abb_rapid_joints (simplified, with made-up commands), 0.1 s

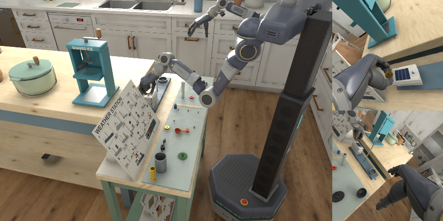R joints 41 74 -64 81 86 -68 -22, 584 -116 1118, 10 14 -99, 57 80 17, 96, tips 15 -12 123, 21 106 124, 4 106 125, -13 107 122, -28 104 102. L joints 30 30 -22 85 -11 -84 40, 552 380 933, 1 -3 -100, -66 -75 2, 18, tips 15 -31 124, 24 -63 125, 6 -64 125, -10 -43 56, -22 -42 51. Torso joints 658. Base. Camera -356 1167 1705, 56 -57 -61, -73 -69 -2
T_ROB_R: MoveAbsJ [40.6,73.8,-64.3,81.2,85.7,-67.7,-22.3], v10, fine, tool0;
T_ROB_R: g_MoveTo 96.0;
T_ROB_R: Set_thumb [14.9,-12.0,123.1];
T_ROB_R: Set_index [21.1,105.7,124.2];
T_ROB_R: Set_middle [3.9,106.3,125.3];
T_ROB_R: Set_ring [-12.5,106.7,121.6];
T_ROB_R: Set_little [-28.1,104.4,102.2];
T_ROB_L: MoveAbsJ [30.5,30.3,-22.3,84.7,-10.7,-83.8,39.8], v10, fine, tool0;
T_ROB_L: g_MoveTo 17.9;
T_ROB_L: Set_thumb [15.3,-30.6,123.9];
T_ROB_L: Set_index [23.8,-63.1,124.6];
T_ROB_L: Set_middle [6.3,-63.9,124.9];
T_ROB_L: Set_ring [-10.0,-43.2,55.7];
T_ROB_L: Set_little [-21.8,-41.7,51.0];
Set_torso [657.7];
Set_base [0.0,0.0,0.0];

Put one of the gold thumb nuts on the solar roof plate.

T_ROB_L: MoveAbsJ [30.4,30.0,-22.4,84.1,-11.0,-83.2,40.0], v30, fine, tool0;
T_ROB_L: g_MoveTo 2.3;
T_ROB_L: Set_thumb [15.6,-41.9,120.8];
T_ROB_L: Set_index [23.0,-58.6,123.3];
T_ROB_L: Set_middle [6.1,-57.5,122.4];
T_ROB_L: Set_ring [-10.1,-43.5,55.4];
T_ROB_L: Set_little [-21.1,-40.9,51.8];
